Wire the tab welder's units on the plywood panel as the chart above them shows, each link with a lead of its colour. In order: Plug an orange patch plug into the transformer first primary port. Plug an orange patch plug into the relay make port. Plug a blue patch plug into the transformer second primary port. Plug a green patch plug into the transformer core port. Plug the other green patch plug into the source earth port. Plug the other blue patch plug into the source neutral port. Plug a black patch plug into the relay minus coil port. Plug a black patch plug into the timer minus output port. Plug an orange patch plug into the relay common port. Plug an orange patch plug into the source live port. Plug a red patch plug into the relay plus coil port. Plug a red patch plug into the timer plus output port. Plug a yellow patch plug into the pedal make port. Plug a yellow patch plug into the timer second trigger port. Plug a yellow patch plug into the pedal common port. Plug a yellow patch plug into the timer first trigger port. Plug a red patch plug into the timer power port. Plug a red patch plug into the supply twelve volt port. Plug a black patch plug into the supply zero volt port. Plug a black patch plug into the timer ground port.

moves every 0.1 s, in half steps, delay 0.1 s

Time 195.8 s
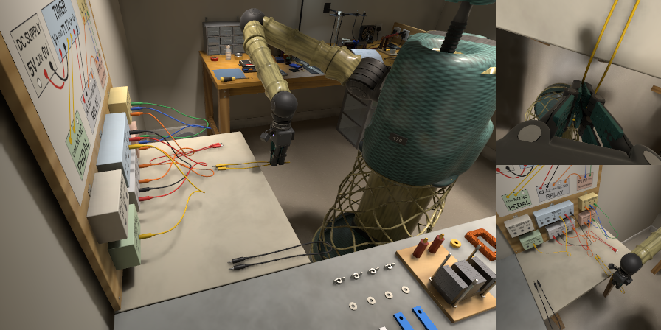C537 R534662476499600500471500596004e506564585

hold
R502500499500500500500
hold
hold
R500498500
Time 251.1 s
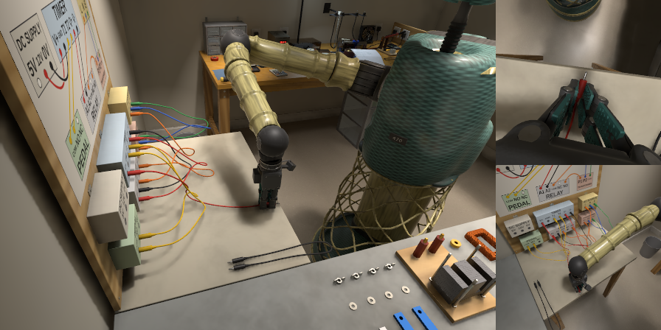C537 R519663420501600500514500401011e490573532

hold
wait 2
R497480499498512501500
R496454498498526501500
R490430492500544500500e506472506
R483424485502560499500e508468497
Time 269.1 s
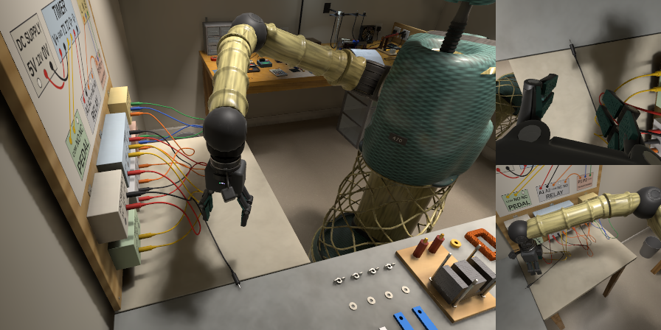C537 R492633373500600500400500501078e500556491

R517596493500434500500e485554488
R509578499500448500500e488544493
R503554501500464500500e492532498
R500526500500482500500
hold
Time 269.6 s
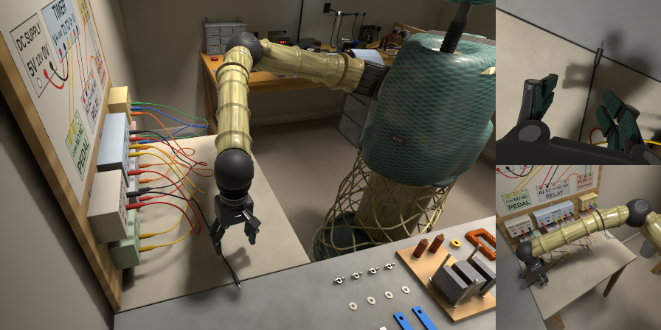C537 R494651372500600501408500460078e497567489

hold
R501500502
hold
R500500500
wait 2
R502502482500498500460
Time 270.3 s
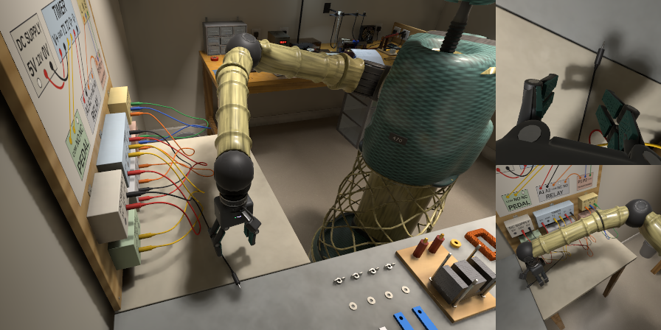C537 R494651372500600500408500460078e497567489

R500506461500498500460
R500512447500498500460
R500516442498496501462
R500526457e511526459
R500538476e504530473
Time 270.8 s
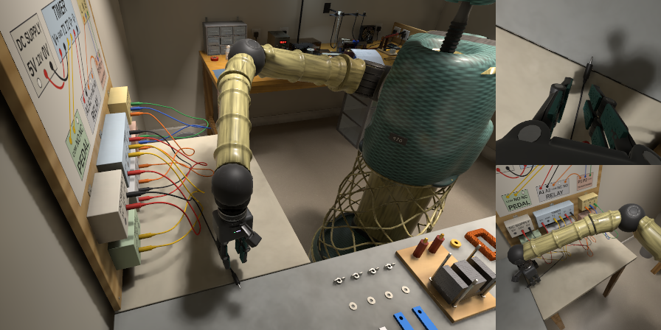C537 R494654360500600500409500457022e501571477

R500538490
R501528497
R500518500500500500500
R500514500
hold
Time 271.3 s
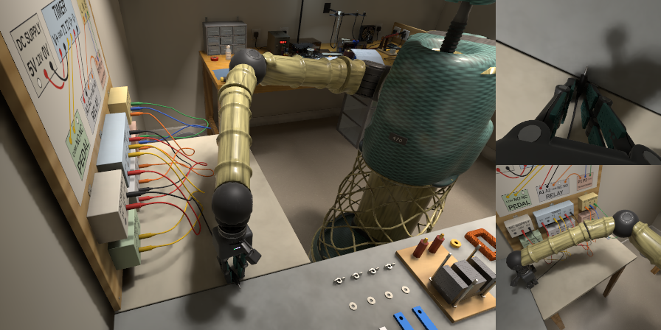C537 R494663358500600500410500457022e501575474

hold
R500506500500500500478
hold
hold
hold
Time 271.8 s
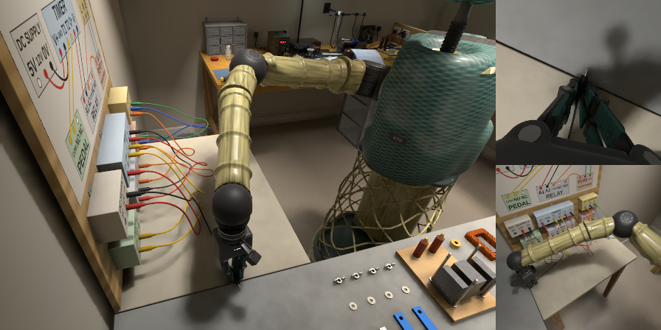C537 R494663358500600500410500457011e501575474

hold
R500504500
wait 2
R498476501501508502500
R496446508500518500500e501472512
R491412518500536500500e499456527
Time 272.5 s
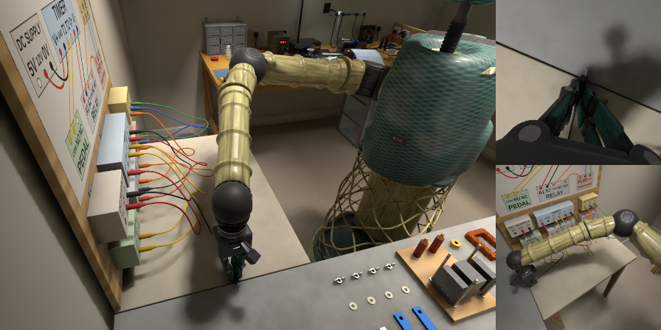C537 R494657358500600500407500463010e501571476

R483396536500554500500e498442540
R473390550500562500500e498432554
R467396561502566499500e497440563
R461400567501568497500e497442567
R457402572502568499500e499446570
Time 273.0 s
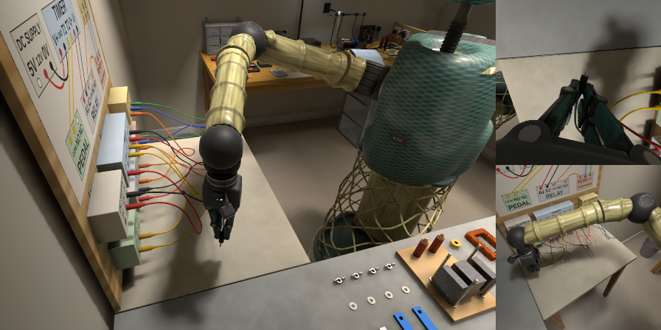C537 R486630372500600499402500520010e500555491

R457404575500568500500
R453408577500570500500
R446414577502570499500e506458566
R435426578502568499500e503470561
R418452575502568499500e501482552
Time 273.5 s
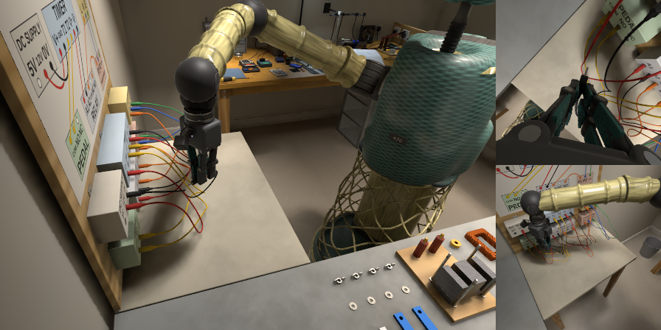C537 R472606393500600499435500576010e501543511

R406478571502566499500e498494540
R401510557502552499500e491512523
R407532537501536502500e489522505
R426536512501518502500
R451524495
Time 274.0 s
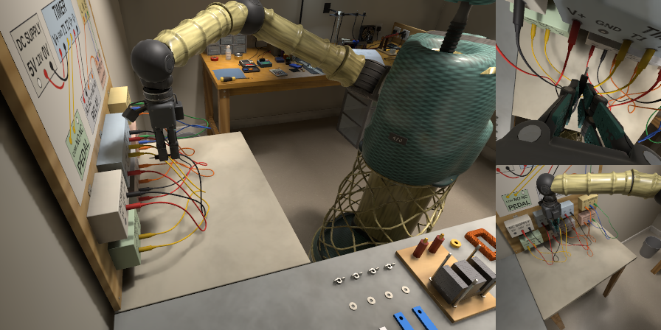C537 R447608406501600500471500596010e499546515

R477512491
hold
R502498499
hold
hold
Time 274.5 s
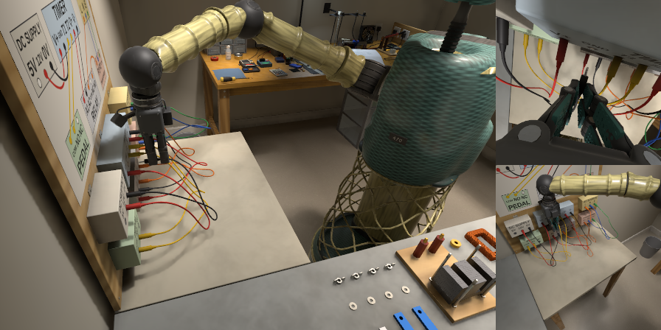C537 R444610406500600500471500596010e499547513

hold
hold
hold
R491500494
R482500488
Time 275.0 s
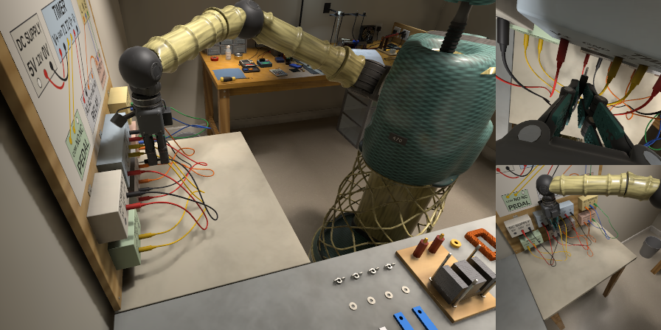C537 R443610405500600500471500596010e499547511

R479500487
R480500492
R482498495
R485498496
R489500495
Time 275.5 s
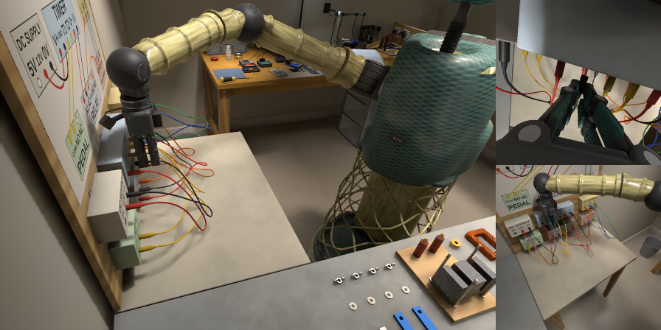C537 R438610403501600500471500596010e499549506

R492500496
R493502497
R496502498
hold
hold
R492502496
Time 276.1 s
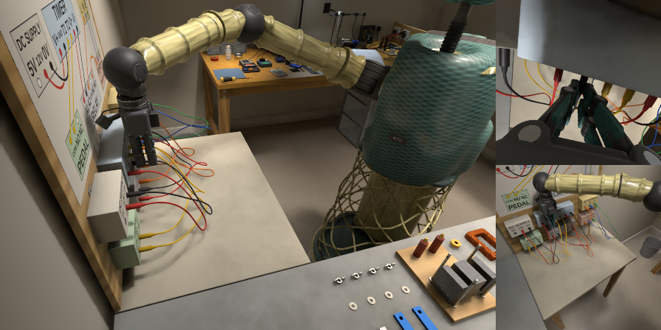C537 R437610403500600500471500596010e499549505

R488502493e497512492
R488502493
R487502495
R486502493
R486502493
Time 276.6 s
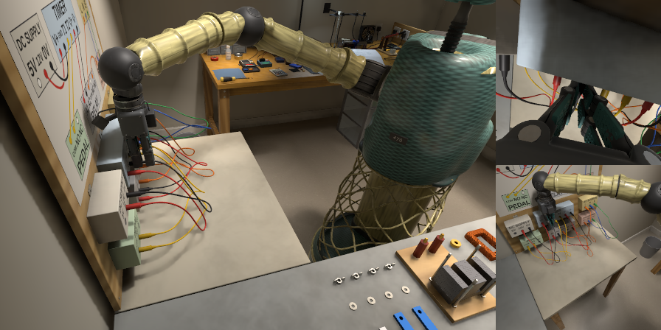C537 R434610402501600501471500596010e499551503

R489502495
hold
hold
R495502496
R501502497498500504514
hold
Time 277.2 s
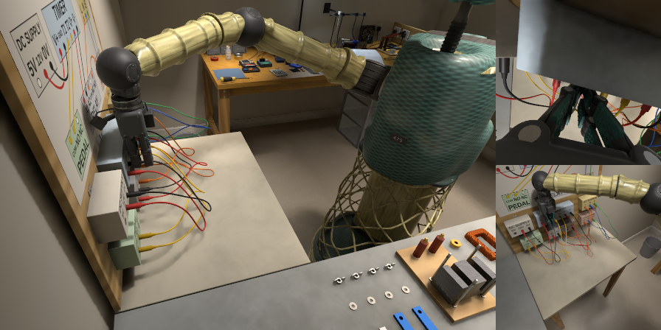C537 R434610402501600501471500596010e499551503

hold
hold
R503498501
hold
hold
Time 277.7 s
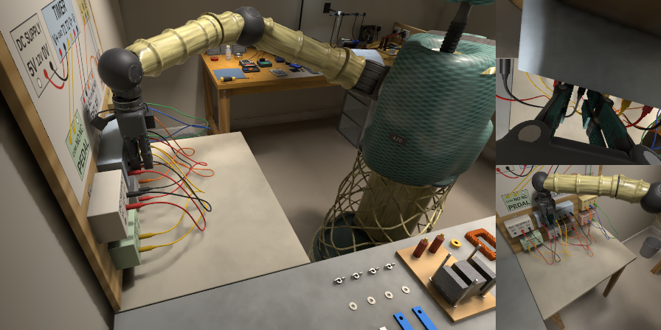C537 R434610402500600500471500596025e499551504

hold
hold
R506476501
R512454504
R541442511e507470529
R569448521501502502500e508462555
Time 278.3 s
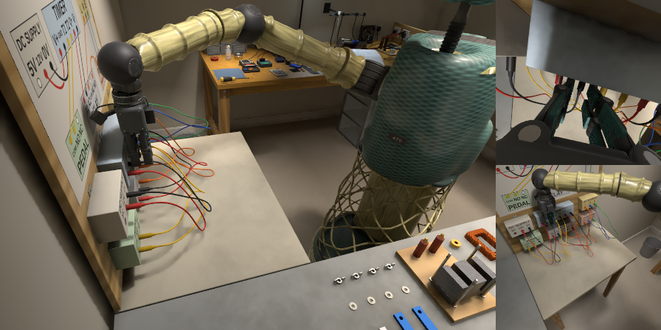C537 R436604402500600500471500596025e500546507

R587462528496510512500e511452584
R597478533494518523540e518446599
R600478544494524533540e528440602
R595468554494530541540e538434595
R578458568496532544540e546432585
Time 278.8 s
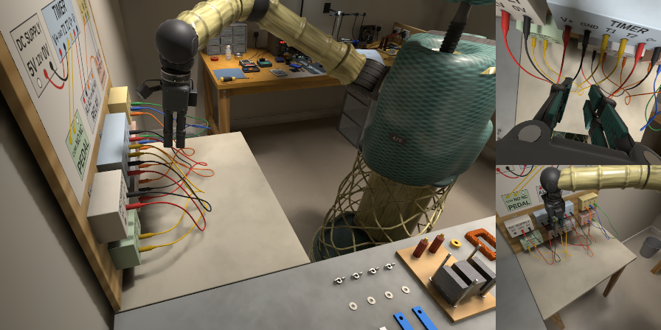C537 R460595412478598497486500599053e506531532

R561450579499532544540e549434573
R545446581500532543532e549440558
R536448577503530539500e548448542
R525458562506524530500e538460525
R518468544506518520500
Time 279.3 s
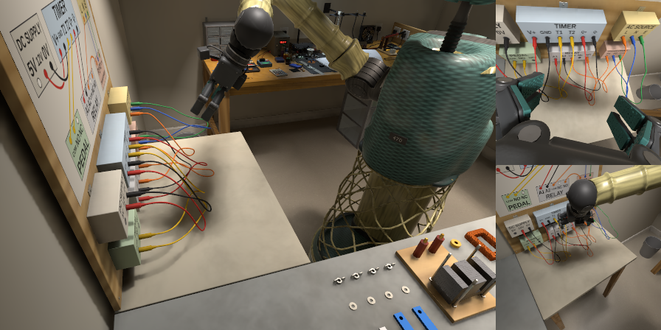C537 R475582433442581507515501599112e519516547

R507484522505510511500
R502494506
hold
hold
hold
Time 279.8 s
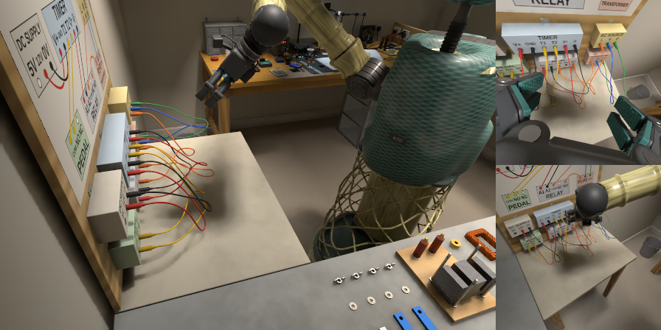C537 R476579437437576513520500598112e521514548

hold
hold
hold
hold
hold
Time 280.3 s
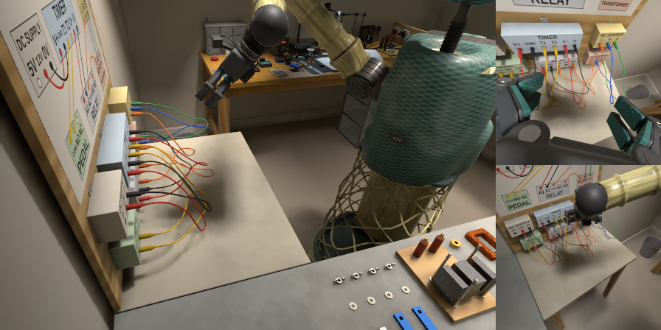C537 R476579437437577513520500598112e521514548

hold
hold
